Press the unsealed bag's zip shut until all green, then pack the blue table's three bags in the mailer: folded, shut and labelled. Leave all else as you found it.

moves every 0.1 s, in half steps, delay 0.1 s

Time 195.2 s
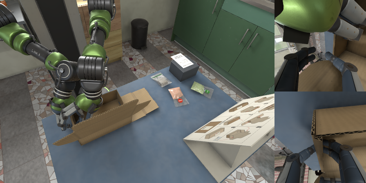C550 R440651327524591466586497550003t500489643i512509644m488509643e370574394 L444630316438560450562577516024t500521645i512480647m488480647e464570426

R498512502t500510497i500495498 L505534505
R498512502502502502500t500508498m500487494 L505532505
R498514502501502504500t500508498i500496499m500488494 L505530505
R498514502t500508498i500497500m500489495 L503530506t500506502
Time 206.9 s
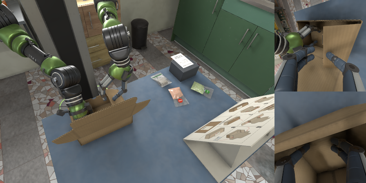C550 R453655334516599506477497597055t500463645i512536646m488535646e372574392 L476626348460581457579554528030t500524645i512477647m488477647e463574449

L581468538497502507500t500507500
L592470542497502507500t500507500
L600474543497502505500t500504500
L604476544t500502500
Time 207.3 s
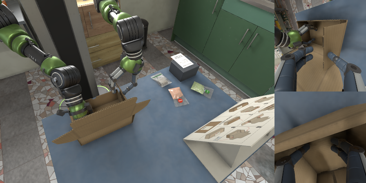C550 R453655334516599506477497597055t500463645i512535646m488535646e372574392 L488620353457579456577557527040t500529645i512473647m488473647e463574451

Ri500498502 L607480546496500503500t500499500
L607486546496500503500
L607494547497502505500t500498500
L594502543497502505500
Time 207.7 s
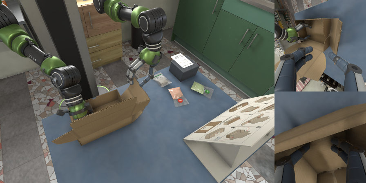C550 R453655334516599506477497597055t500463645i512536646m488535646e372574392 L505616361455576454576560525041t500530645i512472647m488472647e465574450

L574506535
L546506521498500502500
L522504509
L508502501
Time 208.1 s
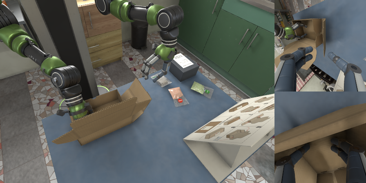C550 R453655334516599506477497597055t500463645i512536646m488535646e372574392 L519617368452574453575562523040t500529645i512472647m488472647e469573448

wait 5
L501502496
Rt500496501
hold
hold
L506534501499502504500i500501500m500501500
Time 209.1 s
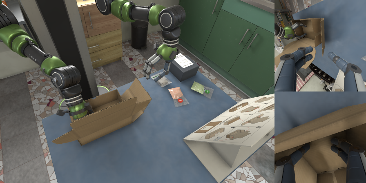C550 R453655334516599506477497597055t500463645i512536646m488535646e372574392 L520617369452574453575562523040t500529645i512472647m488472647e469573447

L513568506497502507500t500495499i500505499m500505499
L518594509497502509500t500498500i500502500m500502500
L513596506497502509500t500494499i500505499m500506499
L493580495t500501501i500499500m500499500
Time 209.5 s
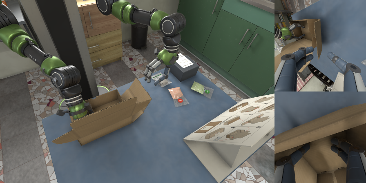C550 R453655334516599506477498597055t500463645i512536646m488535646e372574392 L521625369449572453573565521035t500526645i512475646m488475646e470573447

L469558483500500500500i500498500m500498500
L447526470503498493500m500496500
L431498463504498489500t500503500i500497500m500497500
Rt500495501 L424480458504496487500
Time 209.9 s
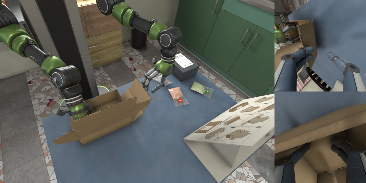C550 R453655334516599506477498597055t500464645i512536646m488535646e372574392 L518636368448571453572566521036t500527646i512474646m488474646e470573447

L420474456504496487500t500503500i500497500m500498500
L420478456504496485500m500498500
L420484454503496483500t500501500m500497500
L418496455503494479500m500499500
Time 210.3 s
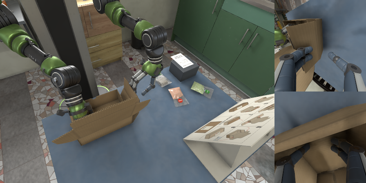C550 R453655334516599506477498597055t500463645i512536646m488535646e372574392 L505632361455576454577559524041t500530646i512472646m488472646e464574451

L422506456502494477500
L431518465505492471500
L445524472505490467500
L460532480506486461500i500497501
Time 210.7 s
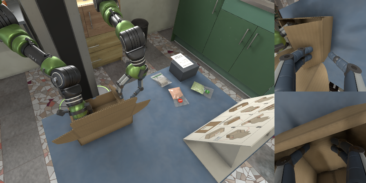C550 R453655334516599506477498597055t500463645i512536646m488535646e372574392 L492633354468583454583548528041t500530646i512473646m488471646e462574454

L471538486505484459500i500495502
L482546491506486461500i500494502
L487550494504488465500t500496500i500501501m500504500
L493548497506490473500t500495500i500504500m500505500
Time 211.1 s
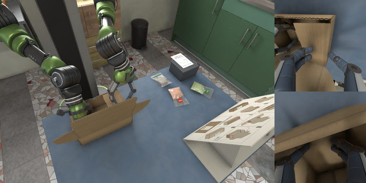C550 R453655334516599506477498597055t500463645i512536646m488535646e372574392 L487638352492589455589527537042t500530646i512472646m488471646e462574454

L496540499505492481500t500499500
L498532500506492485500t500495499
L500530502506494487500t500493498i500503499m500502499
L502526502507494491500t500492498i500504499m500502499
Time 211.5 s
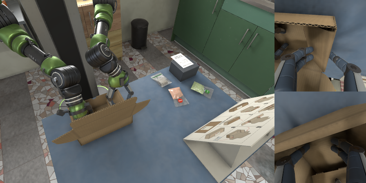C550 R453655334516599506477498597055t500463646i512536646m488535646e372574392 L486645352507590458590513542038t500529646i512474646m488475646e463574452

L504522501505496493500i500505499m500503499
Ri500499502 L506520501505498495500t500494499
L509520503506498497500t500493499i500505500m500503500
L511520502504498497500t500493498i500505499m500503499
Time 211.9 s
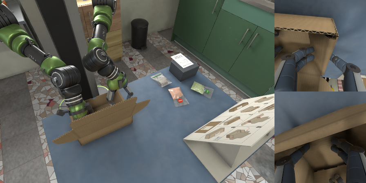C550 R453655334516599506477498597055t500463646i512536646m488535646e372574392 L486648353513591460589507545031t500525645i512477645m488478645e463574450

L511520502504498497500t500492498i500506499m500504499
L511518502504498497500t500492498i500507499m500505499
L509514503i500507499
Lt500493499i500508499m500505500
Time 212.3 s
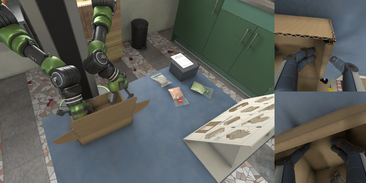C550 R453655334516599506477498597055t500463646i512536646m488535646e372574392 L488650353515591462589504546021t500519643i512480645m488482645e463574448

Lt500493499i500510498m500506499
Lt500492498i500511497m500507498
Lt500491497i500512497m500507498
L506510501502500500500t500490497m500508498
Li500513496m500509497
Lt500489496
Lt500489496i500514496m500510496
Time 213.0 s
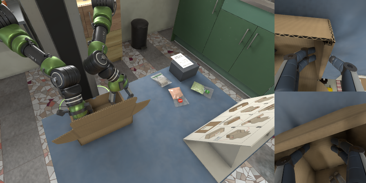C550 R453655334516599506477498597055t500463646i512536646m488535646e372574392 L488650353516591462589504546018t500517644i512481645m488483645e463574448

R498512502t500504501i500495501m500495501
R498484502500502498500t500505500m500495500 Lt500487495i500515495m500511496
R502458502503514495500t500512500i500488500m500488500
R510436500509532491500t500513500i500487500m500488500 Lt500486494i500516495m500512495
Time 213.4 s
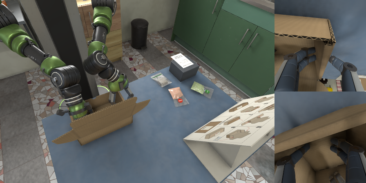C550 R453655334516599506477498597052t500465646i512534647m488533647e372574393 L488650353516591462589503546017t500517643i512481645m488484644e463574448

R519428503514552488500t500507498i500494498m500495499
R523432506520566487500t500520492i500484495m500484495 Lt500485494i500517495m500513495
R527436506522574484500t500505498i500497499m500497499
R527438506524576484500t500514496i500489498m500489498 Lt500483493i500518494m500514494
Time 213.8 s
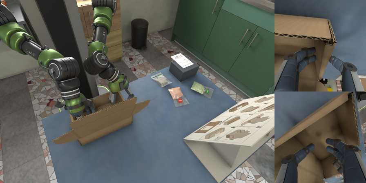C550 R456644334524597508501491600025t500479644i512521645m488521645e371574393 L488650353516591462589503546017t500517643i512482645m488484644e463574449

R534444507526574484500t500493504i500504503m500505503
R546450511531568481500t500504499i500495499m500495499 Lt500482493i500519494m500516494
R565458514535558476500t500491504i500505502m500505502 L502510502
R584468521540546469500t500494502i500504501
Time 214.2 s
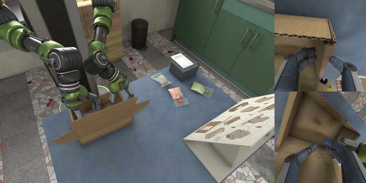C550 R461634335537592509541475588015t500484643i512517646m488517645e375574391 L488650353516591462589503546017t500517643i512482645m488485644e463574449

R601476524543536465500 L502512502
R612482528546530460500 L502514502
R616486530546528460500 L504516501
R618488529546526458500m500501500 L504518501
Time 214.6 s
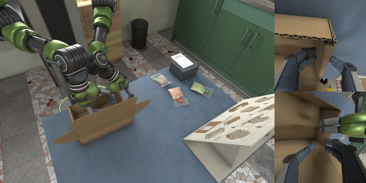C550 R477629339557580518553447567024t500479645i512520646m488520647e382573386 L488650353516591462589503546017t500517643i512482645m488485644e463574448

R597498525537522466500 Lt500479490i500517494m500513495
R563514514525514478500
R529524505
R508518501503502495500
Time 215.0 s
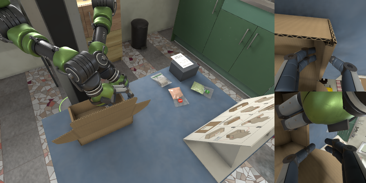C550 R495628344574562526547424545025t500479645i512520646m488520647e389571382 L488651353516591462589504546016t500516643i512482645m488485644e463574448

R500510500
hold
hold
hold
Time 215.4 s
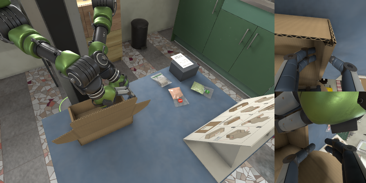C550 R496630344576560526546423543025t500479645i512520646m488520647e389571382 L489651353516591462589504546016t500516643i512482645m488484644e463574448

hold
hold
R502502498
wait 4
L504514499501500504500
L506510501497502509500
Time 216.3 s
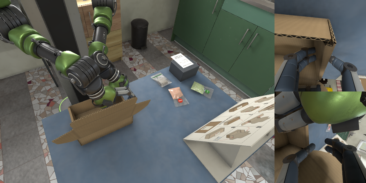C550 R496630344576560526546423544025t500479645i512520646m488520647e389571382 L489651353516591462589504546016t500516643i512482645m488484644e463574448

L506506501496506511500
L506504501496506511500
L506502501495506509500
L506500501497504507500
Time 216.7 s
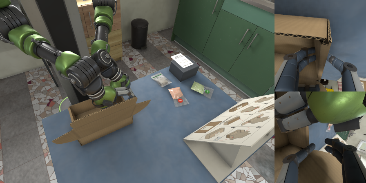C550 R496630344576560526546423543025t500479645i512520646m488520647e389571382 L489650353510591460589509544016t500516642i512481645m488484644e463574451

Lt500482492m500516494
hold
L500500502
hold
